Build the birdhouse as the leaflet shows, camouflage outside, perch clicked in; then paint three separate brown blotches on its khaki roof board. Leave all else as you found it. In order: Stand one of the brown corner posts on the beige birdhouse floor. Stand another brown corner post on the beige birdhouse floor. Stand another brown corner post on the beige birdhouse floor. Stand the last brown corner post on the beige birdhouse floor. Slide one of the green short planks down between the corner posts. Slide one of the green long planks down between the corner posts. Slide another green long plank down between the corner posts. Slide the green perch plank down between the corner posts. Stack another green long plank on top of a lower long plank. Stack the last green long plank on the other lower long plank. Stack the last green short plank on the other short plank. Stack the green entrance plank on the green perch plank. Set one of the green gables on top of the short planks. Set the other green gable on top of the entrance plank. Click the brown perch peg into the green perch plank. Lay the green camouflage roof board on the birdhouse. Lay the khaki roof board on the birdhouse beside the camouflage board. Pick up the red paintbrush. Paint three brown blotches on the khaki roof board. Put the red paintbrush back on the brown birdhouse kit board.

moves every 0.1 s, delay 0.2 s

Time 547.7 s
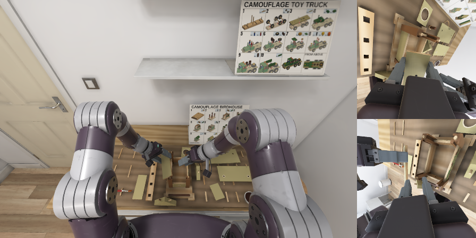C543 R506660337434575508573562529030e544556298 L486669348560579510579439509054e450561312

R500494500495505506500 L514492499505506496500
hold
hold
hold
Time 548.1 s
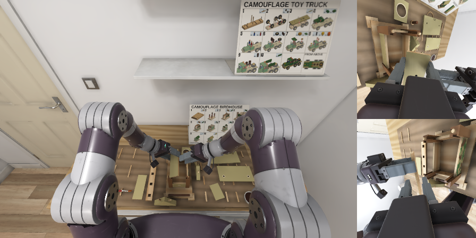C543 R506656338426566509567574510030e548556300 L495664348567574510574434491054e455560309

hold
hold
R499500499
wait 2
R500499498
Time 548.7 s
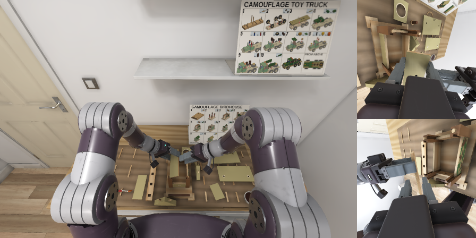C543 R506656338425566509567574510030e548556300 L495664348567573510574433491054e455560309

hold
hold
R497502499
R494505500
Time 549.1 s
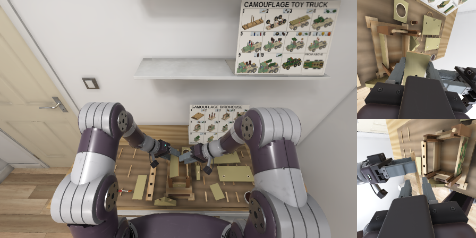C543 R506656338426566509567574510030e548556300 L495664348567573510574433491054e455560309

R491509500501500500500
R488512500
R486512500
R487510500501501500500
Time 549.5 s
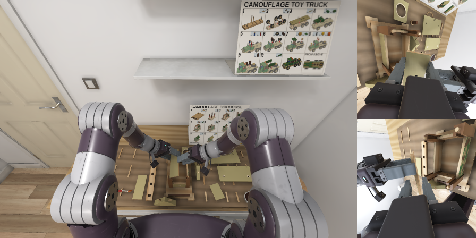C543 R503659338425566509567574511030e547558301 L495664348567573510574433491054e455560309

R491507499
R495504499501500500470
hold
R500500499500500500500
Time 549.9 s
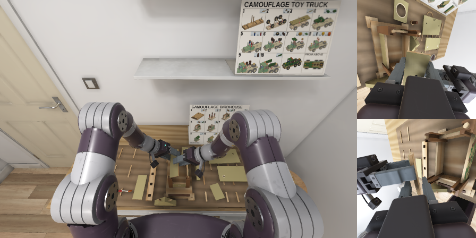C543 R498663339426566510567574511030e543562304 L495664348567573510574433491054e455560309

hold
L500499499500500500519
hold
hold
hold
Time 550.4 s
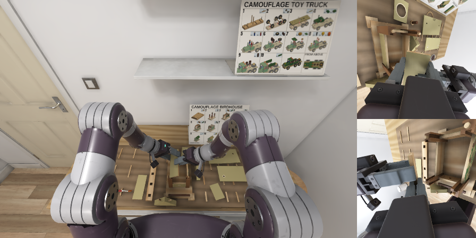C543 R498664339426566510567573511007e543562304 L495664348567573510574434491058e455560309

L500498499
L497496498
L493494497500500501500
R501499500503498499500 L484496495500500503500
R502500500506494497500 L475502492499500507487
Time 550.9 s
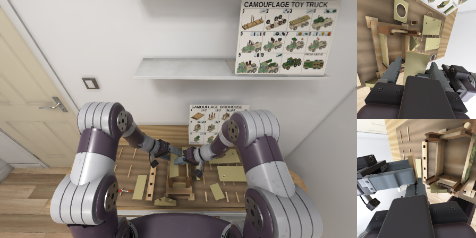C543 R498664339426566510567574511007e543562304 L495663348567573510574434491073e455560309

R503501500512488493500 L466515488498500512500
R504501501518482490500e497494498 L460528486497500516500e495500499
R506502502522476487500 L456538484497500519500
R507502503524472486500 L453543483497500522500
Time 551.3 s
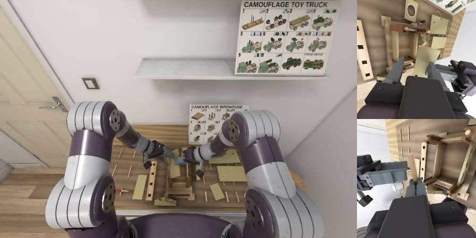C543 R498664339427568510568570520007e543562304 L487664345562578510579439492061e451558307

R507502504524469485500 L452545482496499523500
R507502503523468485500e496497496 L453545482496499523500e495519522
R508502503522467486500 L454543483497500522500e495523522
R508502503521466486500 L457539483498500521500e496525519
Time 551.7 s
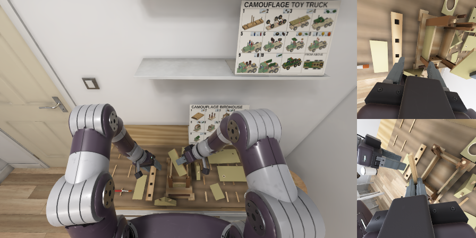C543 R501665341439579508559538571007e541559302 L465683338534594505594466495060e448563311

R508502503519465486500 L466531485498500517500
R508501503517464486500 L475521489498500513500
R508502502516463486500 L486512494499500508500
R509501503515463486500 L494505497
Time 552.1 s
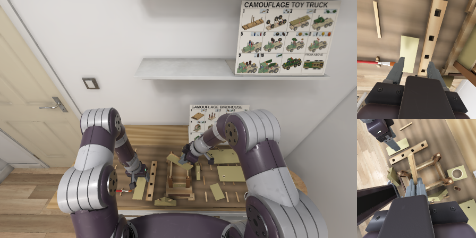C543 R505667343453588506518503598007e539558300 L448699331507600501600493496060e445573319

R509501502513462487500
R508501502511462487500 L500500498
R508502502509461487500
R509501503508461488500
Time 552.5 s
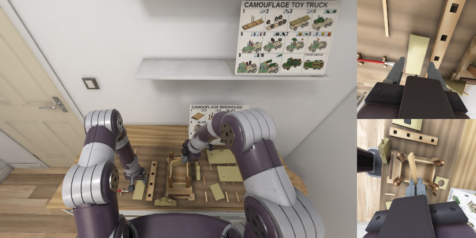C543 R508667344469595504460484590007e537558300 L444703330501600499600499496060e445576321

R509501503506460488500
R509501502504461488500
R508502502503464489500
R507503502501469491500
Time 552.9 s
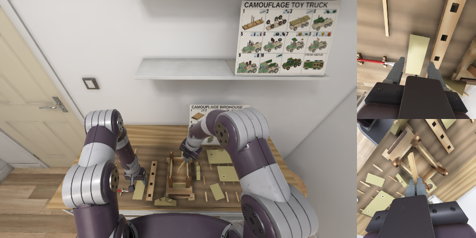C543 R512668346486599501414487549007e533559301 L444703330501600499600499496060e445576321

R505503502500478494500
R503504500500486496500
hold
R501501499
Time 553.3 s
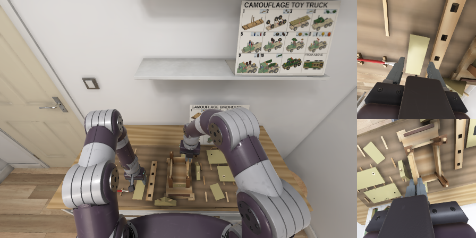C543 R515670347499600499400499505007e531561303 L444703330501600499600499496060e445576321

R501500499500500500500
hold
hold
R500500499
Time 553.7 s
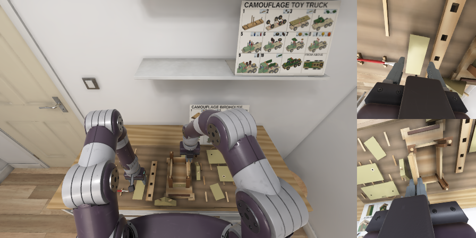C543 R515671347501600499400501499007e530561303 L444703330501600499600499496060e445576321

R500501499
R501502499
R501504499
R501505499
R501506499
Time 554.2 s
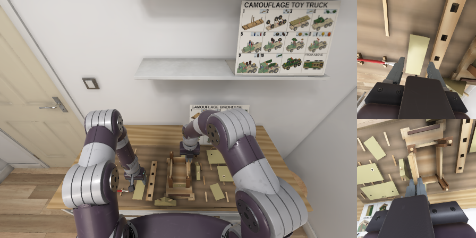C543 R515671347501600499400501499007e530562304 L444703330501600499600499496060e445576321

R501506500
R500506500
R500505499
R500504499
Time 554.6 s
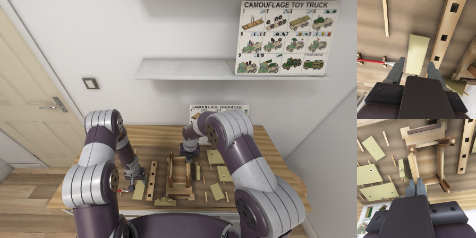C543 R515674348501600499400501499007e530563305 L444703330501600499600499496060e445576321

R501502499
R501501499
hold
hold
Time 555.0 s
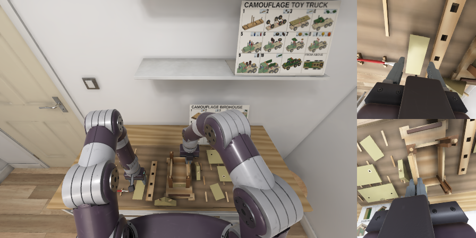C543 R515676348501600499400501499007e529565306 L444703330501600499600499496060e445576321

hold
R500502499 L501503504
R500507499 L501507509
R501514499 L501513513501500501500
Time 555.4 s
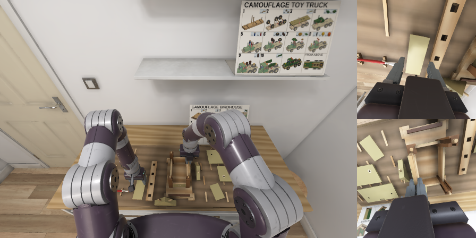C543 R515677348500600499400500500007e529565306 L444703330501600500600499496060e445576321

R501519499 L501518515
R501520499 L501520511
R500519499 L500519506
R500513499 L500513502
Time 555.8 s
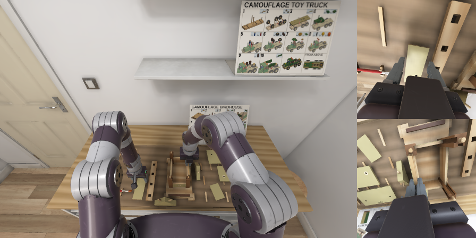C543 R515684347501600499400501500007e528568309 L444710336500600500600500496060e445582326

R501507498500499500515 L500507500500499500460
R501503499 L501503500500499500460
L501501499501500500460
L501501500501500500490
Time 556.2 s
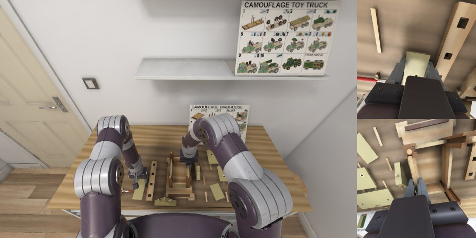C543 R515689347501600499400501499022e527572312 L444715337500600500600500497054e445588328

R500498499 L501501499500500500490
R500495499 L501501499500500500490
R501491499 L501500499
R501484499500501501500 L500498499
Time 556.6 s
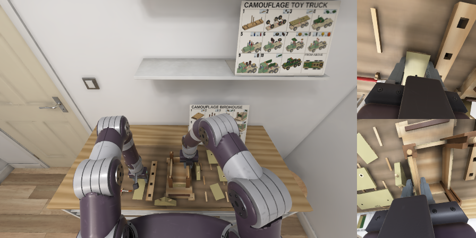C543 R515689348501600499400501499022e527573312 L444715337500600500600500497054e445589328

R500476499500502501500 L501495499
R500472498500507502500 L502488499
R499473497500513503500 L505481499500500498500
R498478496500523506500 L514473501501501494500
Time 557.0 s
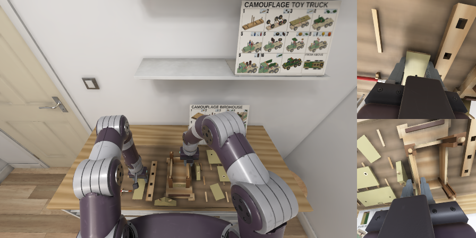C543 R515681347499600499400499501022e528568309 L444714337500600500600500497054e445588327

R497485495499532509500 L524467503501501491500
R497489495497537511500 L536462505502500486500
R497491496495539511500 L544459507502500482500
R496491495493540512500e505498497 L549456509503501480500e507473483
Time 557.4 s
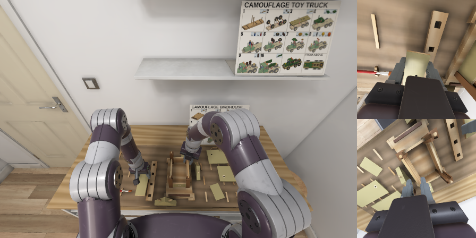C543 R514673346489599501409490539022e532562304 L452702339509600502599491496054e447578324

R495491495492540512500 L550455509503501479500
R496490495491539512500 L551455509503501478500
R496491495489538513500 L551456509503501478500
R496490495488538513500 L549459509503501478500
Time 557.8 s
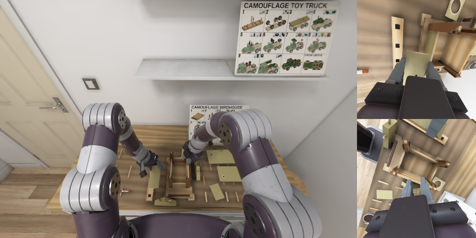C543 R511670344473596502450484585022e536560301 L472684343537593506593464495054e451566316

R496491494486538513500 L544464509503501480500
R496490495484537513500 L533473506502500485500
R496490495482536514500 L521482504502500490500
R496490495481535514500 L511491502501500494500
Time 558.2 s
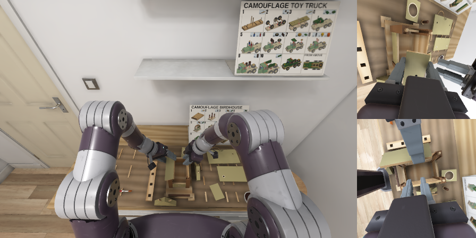C543 R510666343457590505508498600022e540558299 L491668347561579510579440492054e454560311

R496491495480534514508 L504496500
R496490495479532514500
R496490494477531514500
R496490494475531514500
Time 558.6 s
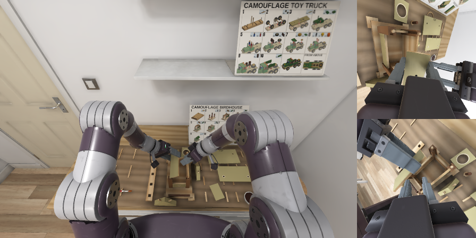C543 R508662341442581507554531578030e544557298 L495664348566574510575434492054e455560310

R497491495475529514500
R497492495478524513500
R498493496483518510500
R499495497489511506500
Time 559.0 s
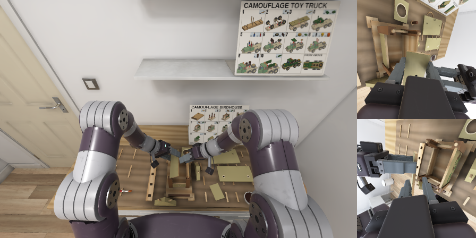C543 R506659339431572508569562537030e547557299 L495664348566574510575434492054e455560310

R499497498494505503500
R499499499498502502500
hold
R500499499500500500500
